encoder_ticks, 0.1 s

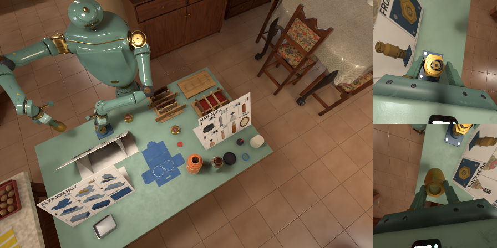R joints 118 47 -117 89 -103 97 -138, 514 -304 284, -1 0 -100, 57 82 -1, 42. L joints 61 9 -75 87 -148 73 -13, 478 -109 131, 23 -51 -83, -91 -42 1, 56. Torso joints 377. Base. Camera 1009 459 1303, -39 4 -92, 7 100 2
3389,2584,712,3060,872,3151,476,42,2747,2152,1197,3040,368,2881,1900,56,377,0,0,2048

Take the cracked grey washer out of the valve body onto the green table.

3390,2584,712,3061,872,3153,476,32,2748,2152,1198,3039,369,2881,1899,36,377,0,0,2048
